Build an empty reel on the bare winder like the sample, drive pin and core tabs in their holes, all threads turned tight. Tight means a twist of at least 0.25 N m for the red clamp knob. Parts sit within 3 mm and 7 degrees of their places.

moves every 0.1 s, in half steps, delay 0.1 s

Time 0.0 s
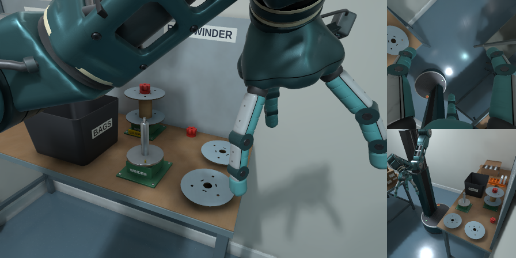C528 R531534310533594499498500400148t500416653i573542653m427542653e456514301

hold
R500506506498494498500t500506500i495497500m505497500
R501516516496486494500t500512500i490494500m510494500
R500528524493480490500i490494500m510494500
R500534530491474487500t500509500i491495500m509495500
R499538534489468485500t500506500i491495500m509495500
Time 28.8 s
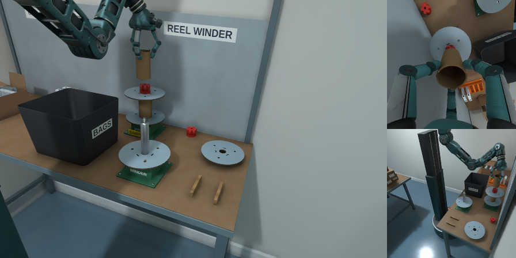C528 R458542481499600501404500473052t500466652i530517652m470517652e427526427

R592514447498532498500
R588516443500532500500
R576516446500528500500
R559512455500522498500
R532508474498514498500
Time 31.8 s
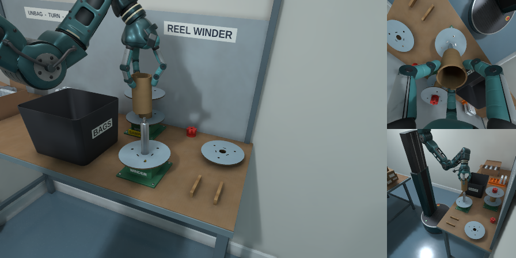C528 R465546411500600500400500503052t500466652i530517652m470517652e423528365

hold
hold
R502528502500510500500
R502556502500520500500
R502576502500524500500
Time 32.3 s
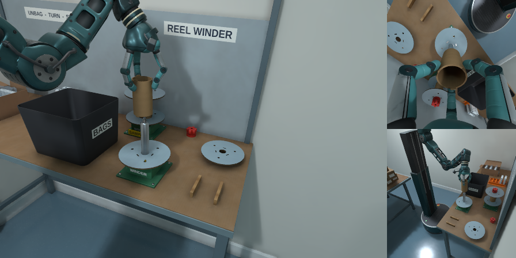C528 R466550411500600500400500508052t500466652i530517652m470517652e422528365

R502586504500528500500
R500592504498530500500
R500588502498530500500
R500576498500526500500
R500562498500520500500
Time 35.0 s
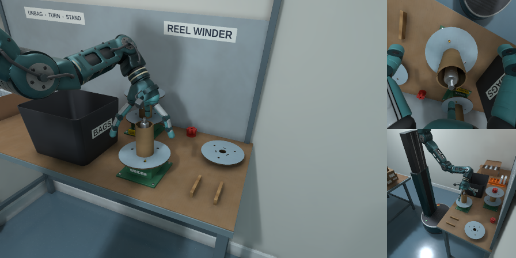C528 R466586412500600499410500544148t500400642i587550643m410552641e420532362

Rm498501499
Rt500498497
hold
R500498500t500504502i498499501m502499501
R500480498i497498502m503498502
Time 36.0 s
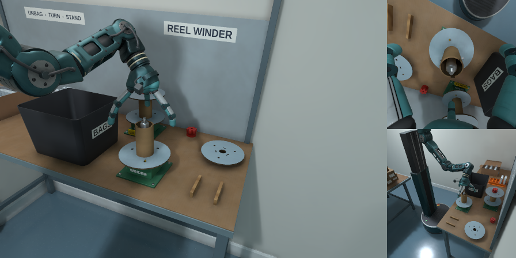C528 R466575412500600498410501544148t500399640i585549643m414550643e420531363

R501472508480500500500
R499468508480500498500
R500478504494500498500
R500492496512498499500
R499500492520498500500
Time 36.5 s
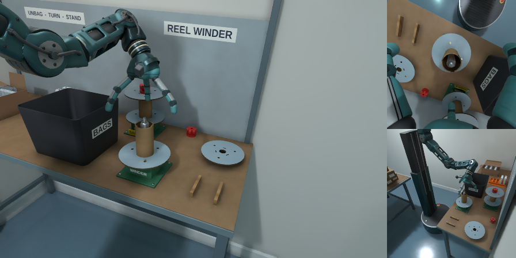C528 R466568413501599487410506543148t500395638i590552640m411552640e422523370

R501500490520500502500
R502502494514500503500
R500502500
hold
hold
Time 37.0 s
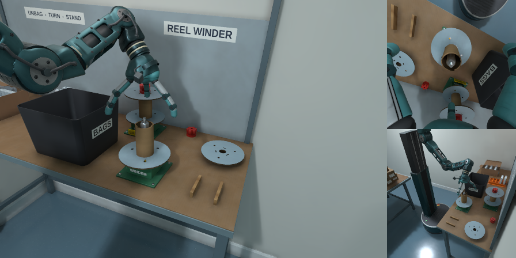C528 R466568412499600499410500543148t500395638i590552640m411552640e421530364

hold
B503500495
B509500486
B516500474
R504504504 B523499463
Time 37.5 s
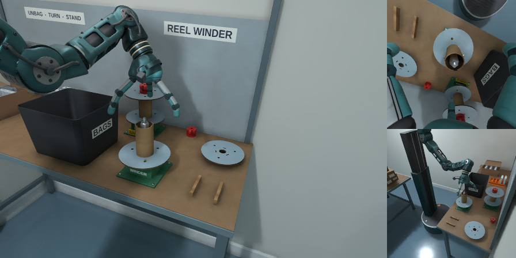C528 R470568411500600499411500546148t500395638i590552640m411552640e423530365

B529499453
B534498445
R502502500500502500500 B538498438
R502500498 B542497432
R502500498 B546497428
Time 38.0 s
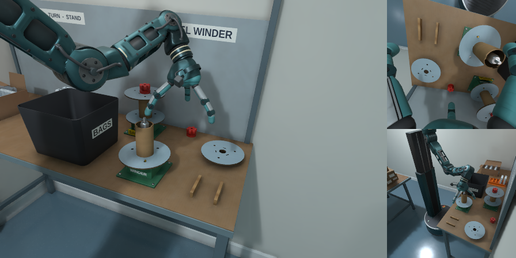C528 R503568408500600499424500565148t500395638i590552640m411552640e448530374

B548497425
B548497424
B548496422
B548496423
B546497428
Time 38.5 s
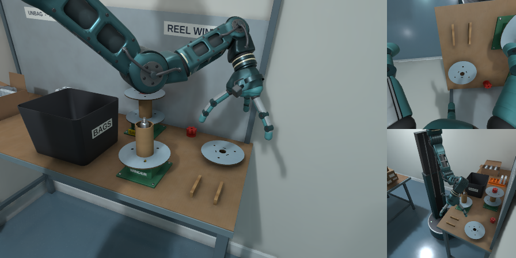C528 R540568395499600499445500583148t500395638i590552640m411552640e474530377

B543497433
B539497437
B535498445
B530498455
B523499464
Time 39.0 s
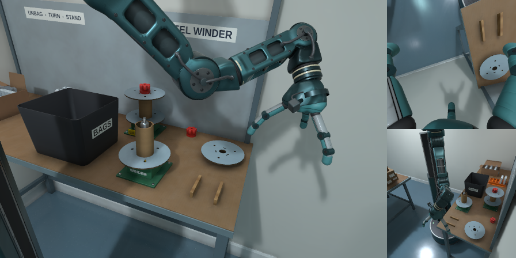C528 R571569374499600500467500595148t500395638i590552640m411552640e505530372

R498498500 B517499474
B510499484
R494496502
hold
R496498500
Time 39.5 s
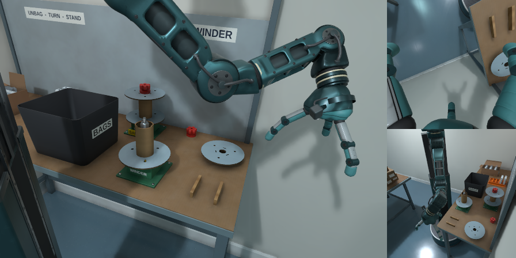C528 R577568369499600500472500596148t500395638i590552640m411552640e511530371

hold
hold
hold
hold
hold
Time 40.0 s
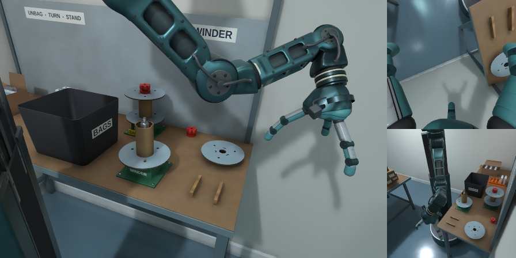C528 R577568369499600500473500596148t500395638i590552640m411552640e511530371

R496500502500498500500
R489508515500490496500
R480520530499482492500
R471530544499474488500
R466534555501468484500
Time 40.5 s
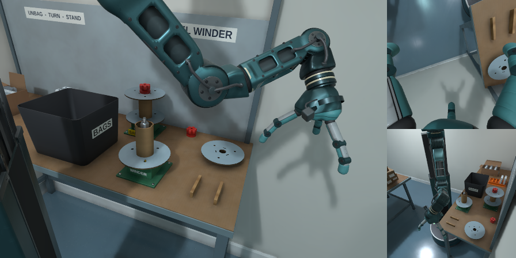C528 R573572375505600500461502592148t500395638i590552640m411552640e503536372

R460534557501466484500
R460534555501466484500
R460536555501466484500
R460536555501466484500
R458534555501464484500
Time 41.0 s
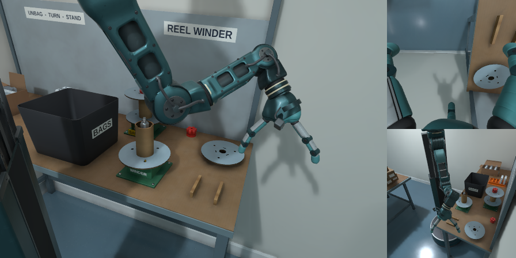C528 R563581389518598503436509577148t500395638i590552640m411552640e488545373

R458534553501464484500
R458534553501466484500
R458532553501466484500
R458532551503466484500
R458532549503464486500
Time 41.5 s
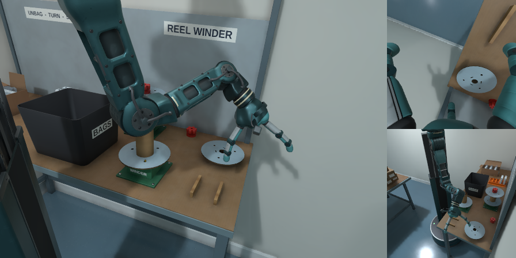C528 R552590404531594511417521552148t500395638i590552640m411552640e470552369

R458532549501464486500
R458532551501466484500
R458530549503466484500
R458530549503464486500
R458528549501464486500
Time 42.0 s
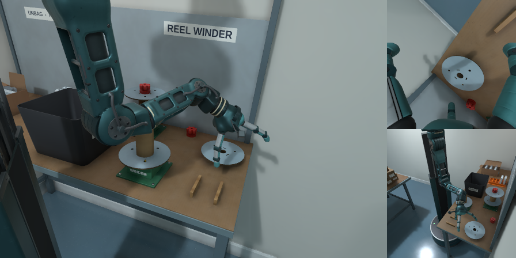C528 R541598418539589524409534522148t500395638i590552640m411552640e458555362

R459528547501466486500
R461526543503468488500
R465524539503470490500
R476516526502480494500
R489506513502490496500
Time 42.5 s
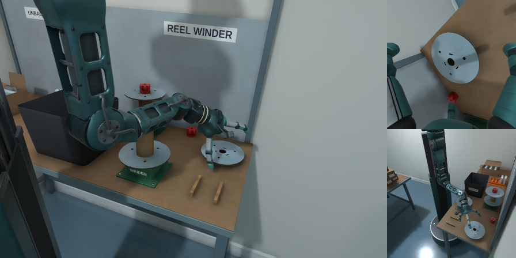C528 R530605431540584537411544494148t500395638i590552640m411552640e452555356

R496502504
R498502500500498500500
hold
hold
R509508507492502507500
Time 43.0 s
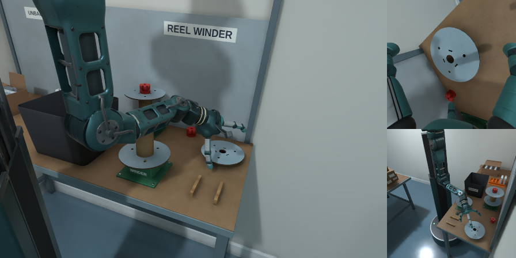C528 R529606432539584538411545492148t500395638i590552640m411552640e452555356

R515518515485502515500
R522524522480502522500
R524528526474500526500
R524526526472500528500
R522524522474500528500
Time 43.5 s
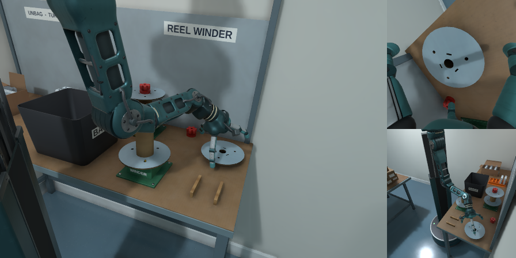C528 R534612436524595522405527487148t500395638i590552640m411552640e461554368

R519522519476500528500
R517518515476498526500
R513516509481498519500
R506516504487500513500
R500524500
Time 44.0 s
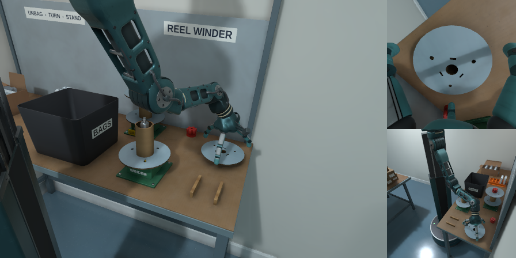C528 R538618440502600501401502483148t500395638i590552640m411552640e477546386

R500530500
R500524500
R500512500
hold
R500502500
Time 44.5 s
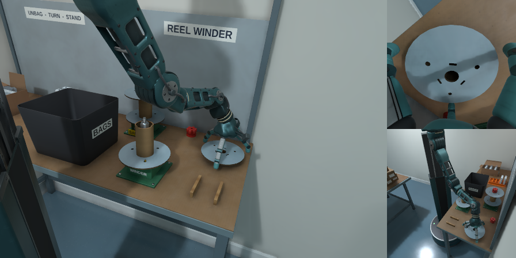C528 R537623440500600500401500483148t500395638i590552640m411552640e480543389

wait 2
Rt500503503i497498502m503498502
Rt500509507i492496506m508496506
Rt500512509i489494508m511494508
Rt500512508i490494508m510494508
Rt500510506i490494507
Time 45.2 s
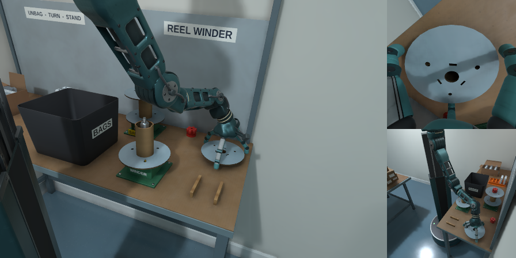C528 R538623440500600500401500483148t500403645i585549644m416548645e480543389

Rt500501501i499500500m501500500
Rt500504501i489493505m511494505
Rt500513504i477487508m523487508
R500496500t500521506i468482510m532482510
R498472498500498500500
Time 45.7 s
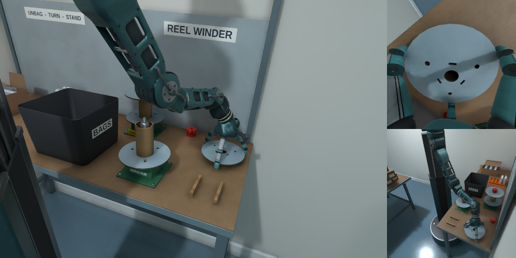C528 R537623440500600500401500483148t500408648i580546647m420546647e480543389

R494444498500496500500i470483509m530483509
R471424494500494500500
R447414488500492500500
R432414481500490500500
R426418479500490502500
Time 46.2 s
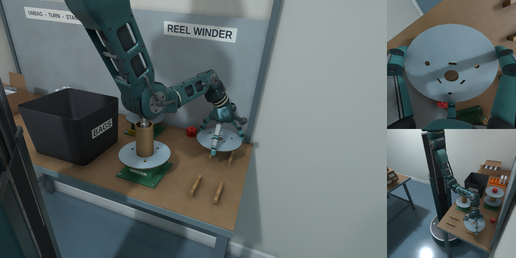C528 R530605438501600501402501478148t500409648i580546647m420546647e473548382

R422424480498490502500
R420426478498490502500
R420428476498490502500
R418430474498490502500
R414434470498490500500
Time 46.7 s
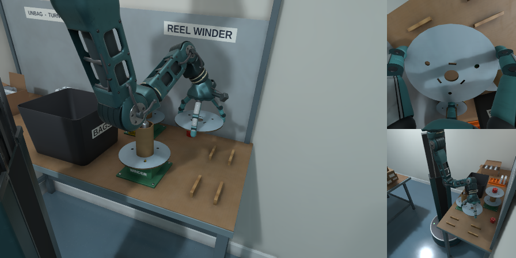C528 R506582431500600500405501468148t500409648i580546647m420546647e461553372

R411440467500490500500
R409454463500490502500
R405468459498490502500
R402484455498490502500
R402496451498490502500
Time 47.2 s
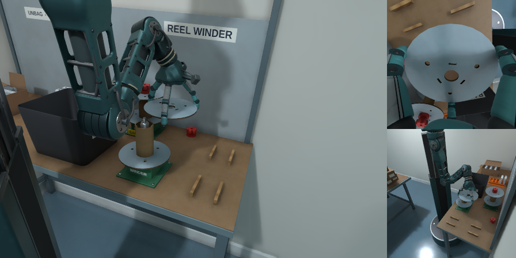C528 R481571420501600501409501459148t500409648i580546647m420546647e453555362

R416504456
R437506465500496502500
R464504481
R488502495
R498500500
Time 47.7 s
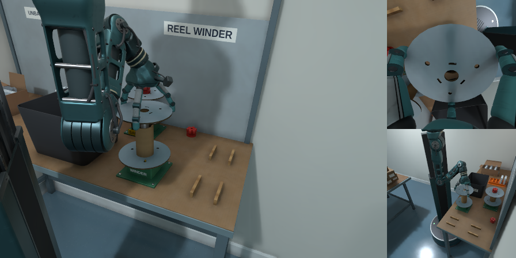C528 R466572412500600501410501456148t500409648i580546647m420546647e452555352

hold
hold
R498510500498490500500
R496520500498480500500
R498528500500472500500
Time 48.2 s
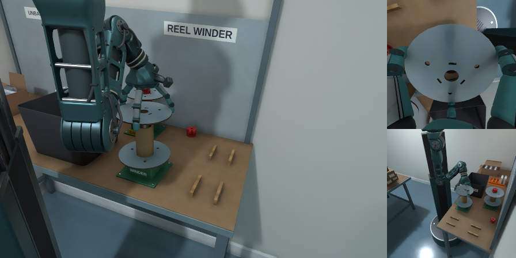C528 R466574412500600500413500451148t500409648i580546647m420546647e452555351

R500532500500466500500
R500528500500470500500
R500522500502478500500
R500512500502488502500
R500504500
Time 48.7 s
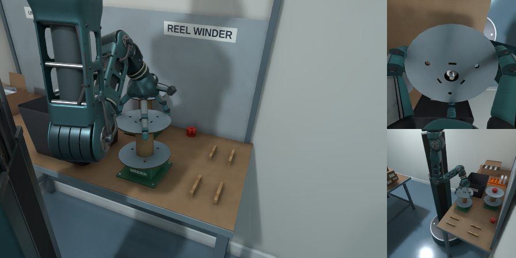C528 R466581412500600500428500431148t500409648i580546647m420546647e451554342

Rt500520506i471484509m529482509
hold
hold
R502504500
R502508500
R502510500
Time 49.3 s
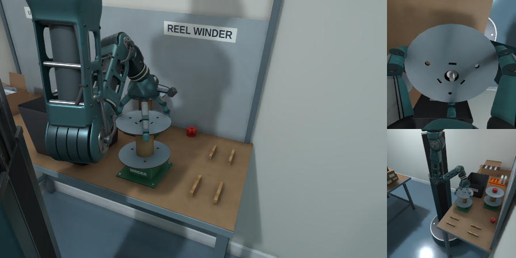C528 R466582412500600500428500430148t500409647i580546647m420546647e451554341

R500512500
R498510500
R498506500
hold
hold
R500502502t500515505i479488508m521487508
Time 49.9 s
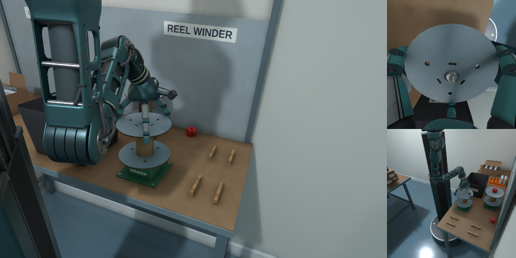C528 R466583412500600500428500430148t500409647i580546647m420546647e451554340

Rt500505502i493496503m507496503
R498500500t500499500i501500500m499500500
R498496500t500499499i501500499m499501499
R500486500t500498499i501500499m499501499
R500474500t500498498i501501498m499501498
R500466500t500498498m498501498
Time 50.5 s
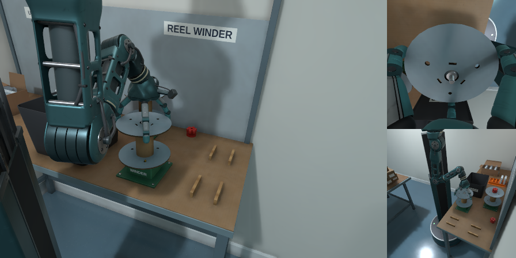C528 R466582412499600500428500431148t500406646i582548646m418547646e451554341

R500464502t500497498m499501499
R500478500i502501500m498501500
R500492500t500498499m498501499
Ri501501500
Rt500499500
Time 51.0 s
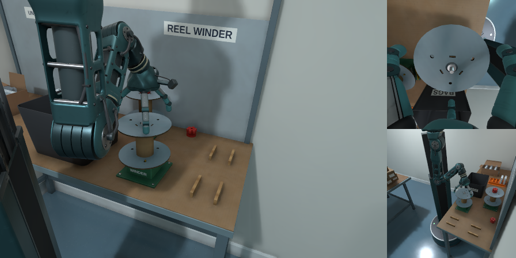C528 R466575412499600500428500431148t500403644i585549644m416548644e451554345

R500498502t500502502i497498503m502499502
R501482512t500508506i492495506m507496506
R504466526498504498500t500512508i489494508m509495507
R512464551498514496500t500511507i488493506m510494507
R525468570502522494500t500509503i488493503m511494504
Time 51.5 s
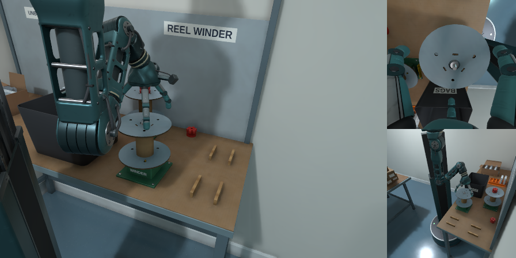C528 R467571415500600500427500431148t500409649i579545649m420546648e452555352

R546470573512526495500t500507501i489494501m511494502
R563474563520526497500t500506500i490494500m509495501
R574484557526524496500t500504500i490494500m510494500
R578496556530522494500t500505500i490494500m511494500
R575520561527520492500t500509500i489494500m510494500
